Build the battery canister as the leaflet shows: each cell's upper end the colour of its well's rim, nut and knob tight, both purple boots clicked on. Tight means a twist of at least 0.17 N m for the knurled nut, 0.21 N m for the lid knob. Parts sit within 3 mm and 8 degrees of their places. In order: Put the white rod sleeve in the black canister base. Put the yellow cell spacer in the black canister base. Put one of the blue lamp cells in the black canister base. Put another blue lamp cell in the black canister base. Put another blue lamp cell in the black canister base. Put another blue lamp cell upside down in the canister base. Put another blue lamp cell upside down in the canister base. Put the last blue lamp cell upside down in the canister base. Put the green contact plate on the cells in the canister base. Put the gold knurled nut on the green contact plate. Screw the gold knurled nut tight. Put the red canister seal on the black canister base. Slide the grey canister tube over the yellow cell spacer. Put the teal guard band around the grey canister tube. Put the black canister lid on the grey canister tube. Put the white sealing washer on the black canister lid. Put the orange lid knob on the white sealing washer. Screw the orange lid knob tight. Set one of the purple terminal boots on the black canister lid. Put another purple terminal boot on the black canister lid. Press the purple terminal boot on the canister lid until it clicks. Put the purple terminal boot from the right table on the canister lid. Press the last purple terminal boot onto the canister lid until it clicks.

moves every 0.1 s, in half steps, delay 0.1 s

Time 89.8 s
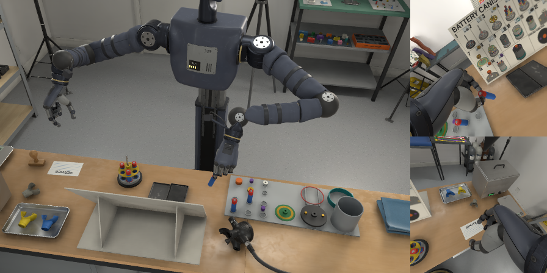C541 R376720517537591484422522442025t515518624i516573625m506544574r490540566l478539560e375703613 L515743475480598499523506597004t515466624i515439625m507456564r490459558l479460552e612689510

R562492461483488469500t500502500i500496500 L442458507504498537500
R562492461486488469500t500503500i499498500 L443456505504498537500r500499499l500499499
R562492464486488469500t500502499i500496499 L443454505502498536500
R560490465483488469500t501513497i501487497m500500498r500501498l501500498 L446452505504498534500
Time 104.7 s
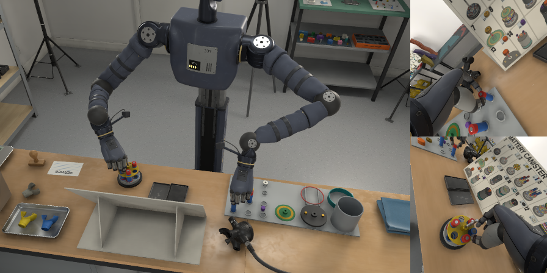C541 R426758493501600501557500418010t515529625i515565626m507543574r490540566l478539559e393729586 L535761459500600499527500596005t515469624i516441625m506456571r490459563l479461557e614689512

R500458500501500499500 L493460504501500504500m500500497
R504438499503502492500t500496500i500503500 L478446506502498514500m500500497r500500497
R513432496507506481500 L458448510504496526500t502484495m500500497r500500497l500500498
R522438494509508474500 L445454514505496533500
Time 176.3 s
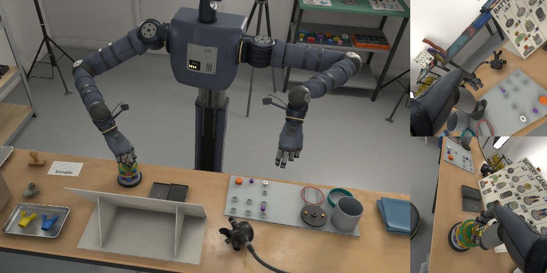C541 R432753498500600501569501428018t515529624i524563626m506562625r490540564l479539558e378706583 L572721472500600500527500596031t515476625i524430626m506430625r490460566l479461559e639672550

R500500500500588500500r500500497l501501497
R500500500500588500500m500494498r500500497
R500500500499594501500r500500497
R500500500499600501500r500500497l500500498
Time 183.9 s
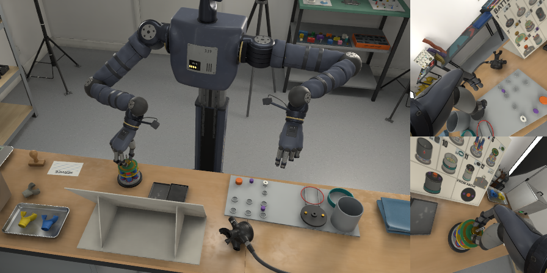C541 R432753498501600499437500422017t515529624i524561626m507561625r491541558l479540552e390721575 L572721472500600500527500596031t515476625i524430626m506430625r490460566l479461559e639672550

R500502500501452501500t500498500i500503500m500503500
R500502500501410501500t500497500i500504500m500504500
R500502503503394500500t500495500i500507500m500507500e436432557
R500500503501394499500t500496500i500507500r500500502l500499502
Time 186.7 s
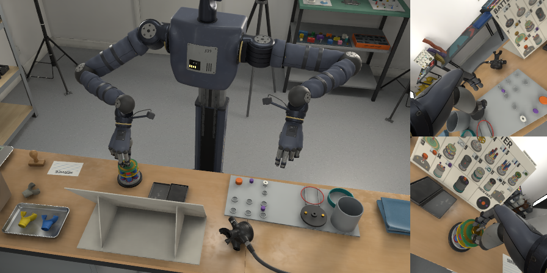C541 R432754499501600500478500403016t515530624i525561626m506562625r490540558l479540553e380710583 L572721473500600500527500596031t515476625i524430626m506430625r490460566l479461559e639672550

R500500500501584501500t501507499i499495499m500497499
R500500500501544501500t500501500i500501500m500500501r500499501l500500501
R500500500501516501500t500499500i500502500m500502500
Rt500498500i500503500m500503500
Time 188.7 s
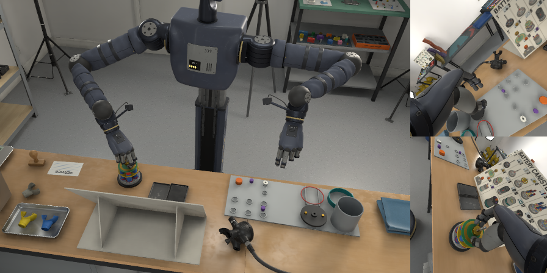C541 R432754499499600501573501432030t515524624i524569625m506569625r490540566l479539560e375700583 L572721473500600500527500596031t515476625i524430626m506430625r490460566l479461559e639672550

R501500499499408499500t500502500i500497500m500497500
R501500499499402499500t500504500i500496500m500495500
R501498499500400500500i500496500
R500498500500436500500t500504500i500496500m500495500
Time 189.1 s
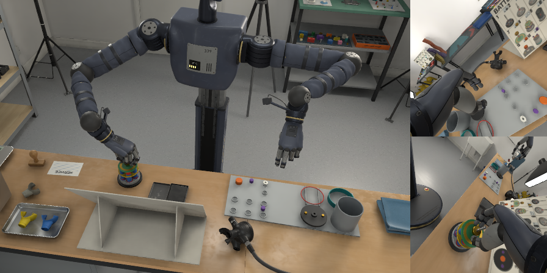C541 R432754499500600500600500497024t515527624i524566625m506566625r490541566l479539560e380702572 L572721472500600500527500596031t515476625i524430626m506430625r490460566l479461559e639672550

R500500500501488501500t500503500i500496500m500495500
R500500503501542501500t500498500i500496500m500495500e481492530
R498500504501582501500t500498500i500501500m500495500
R497502503500596500500t500502500i500499500m500499500
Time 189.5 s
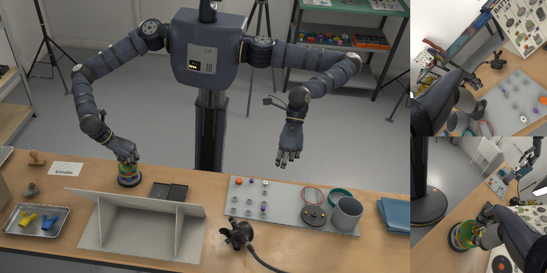C541 R432754498500600500600500492020t515526624i524563625m506561626r490541566l479539560e382702568 L572721472500600500527500596031t515476625i524430626m506430625r490460566l479461559e639672550

R499502501500596500500t501509498i500497499m500497498r500500499l500500499
R499500501500590500500t501514497i499494498m500494497r500500497l500500497
R499502501497584500500t501515496i499493498m500492496l501500497
R499502501499582501500r500500497
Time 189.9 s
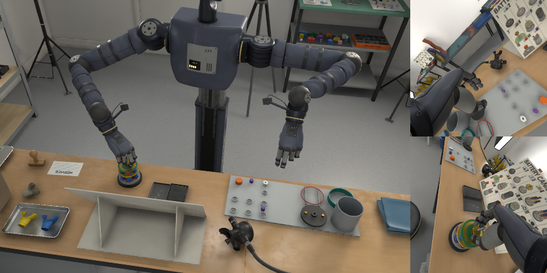C541 R432754499500600501571501430017t515529624i524562625m506562626r490540564l479539558e376700582 L572721472500600500527500596031t515476625i524430626m506430625r490460566l479461559e639672550

R501500501500582500500m500492497r500500497l501501498
R501500501500584500500l500500498
R500500500499588501500t501512497r500500497l500500498
R500502500499598501500r499500497l500500498
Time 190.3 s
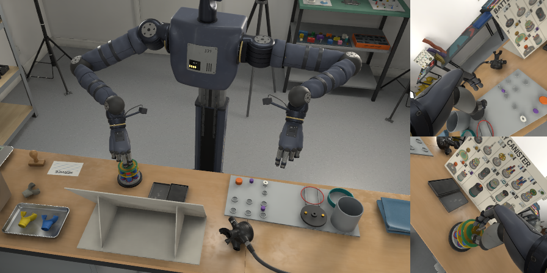C541 R432754499500600501516501401017t515530624i524562625m506562626r491540561l479540555e376703585 L572721472500600500527500596031t515476625i524430626m506430625r490460566l479461559e639672550

R500500500499604501500
R500500500501606501500t501513496r500501497l500501498
R503500500501584501500t500507498i499497499m500496498r500500499l500500499
R503500500500544503500t499500500i500501500m500501500r500500501l500500501
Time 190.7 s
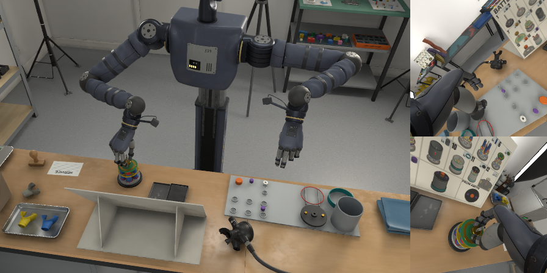C541 R432754499501600500443501418017t515529624i524562625m506561625r490541558l479540553e386715576 L572721472500600500527500596031t515476625i524430626m506430625r490460566l479461559e639672550

R500500500500492503500t500498500i500502500m500502500
R500500503501436501500t500497500i500503500m500503500
R500502503503402500500t501497500i500504500m500503500
R499500501500392500500t500496500i500505500m500506500r500500502l501500501
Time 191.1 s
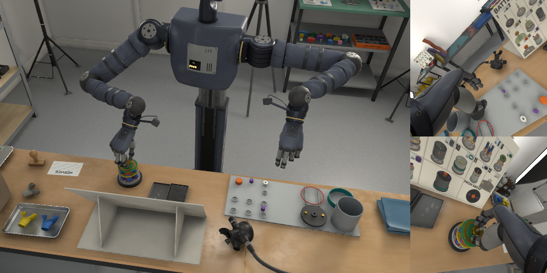C541 R432754499500600501462501408022t515527624i524564625m506564626r490540559l478540554e386716576 L572721472500600500527500596031t515476625i524430626m506430625r490460566l479461559e639672550

R500500500499396499500t500498500r500499503l501499503e454432541
R500500500500408497500m500503500l501499504
R499498499500416497500r500500502l500499504
R499498499499418499500r500500502l500500502
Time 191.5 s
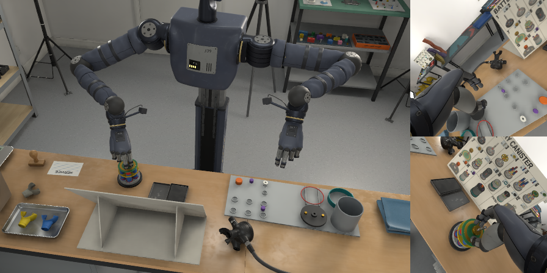C541 R432754499499600501535502406030t515524624i524569625m506570626r490539562l479539557e376703585 L572721472500600500527500596031t515476625i524430626m506430625r490460566l479461559e639672550

R499498499499418499500r500500502l500500501
R499498499500418497500r500500502l500500501
R500498497500414497500r500500502
R501500499499408499500t500503500i500497500m500496499r500501502
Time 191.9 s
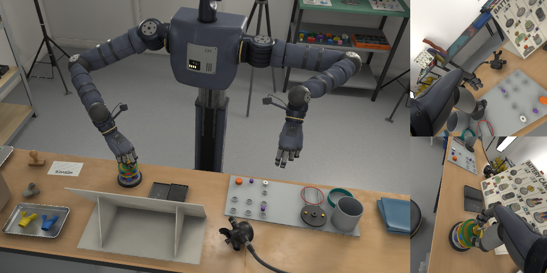C541 R432754499499600501583501445030t515524624i524569625m506570626r490540565l478539559e376699581 L572721473500600500527500596031t515476625i524430626m506430625r490460566l479461559e639672550

R501500499500400500500t500504500i500496500m500494499
R500498500500400500500t500504500i500495500e537504421
R500498500501438499500t500504500i500495500m500496500
R500500500500488500500t500504500i500495500m500496500
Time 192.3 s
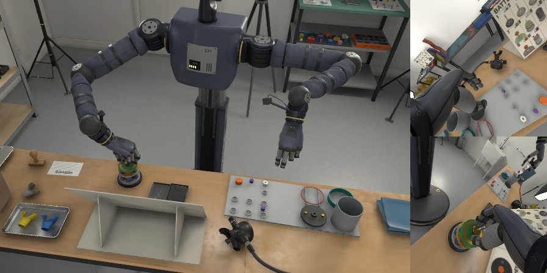C541 R432754498501600500599500512021t515528624i524564625m506564625r490540566l478539560e382701567 L572721472500600500527500596031t515476625i524430626m506430625r490460566l479461559e639672550

R500500503501540501500t500499500i500497500m500496500
R498500504501582501500i500501500m500496500
R497502503500596500500t501506498i499498499m500499499r500500499
R499500501499594501500t501513497i499495498m500497498r500500497l501500498e469482565
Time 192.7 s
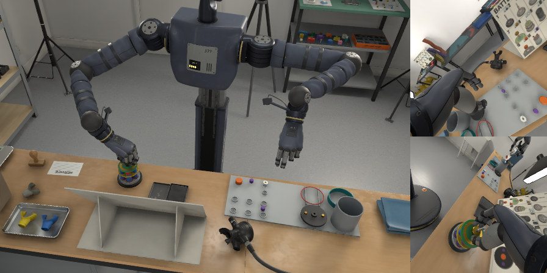C541 R432754499500600501597500474020t515527624i524563626m507562626r490540566l478539560e379701572 L572721472500600500527500596031t515476625i524430626m506430625r490460566l479461559e639672550

R500500500499588501500t501516496i499492498m499494497
R500500500499582499500t501513497m499492497r500500497l501501497
R501502501499580499500r500500497l501500497
R501502501500580500500
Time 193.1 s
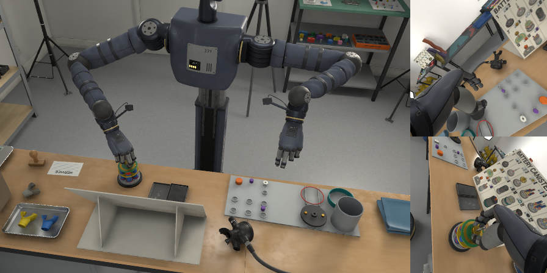C541 R432754499500600501560501420017t515530624i524562625m506562625r490540563l479540557e375698583 L572721472500600500527500596031t515476625i524430626m506430625r490460566l479461559e639672550

R500500500500580500500m500494498r500500497l500500498
R500500500499584501500
R500502500500594503500r500500497l500500498
R500502500501602501500
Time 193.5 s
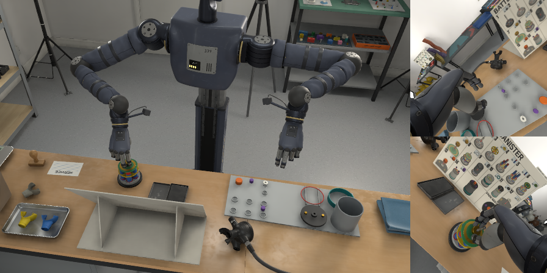C541 R432754499500600500501500400017t515530624i524562625m506562625r491540560l479540554e376703584 L572721472500600500527500596031t515476625i524430626m506430625r490460566l479461559e639672550

R500500500501604501500r500501498l500501498
R500500500501590501500t501508498i499496499m500496499l500500499
R500500500501554501500t500501500i500499500m500499500r500500501l500500501
R501502501501520501500t500499500i500501500m500501500
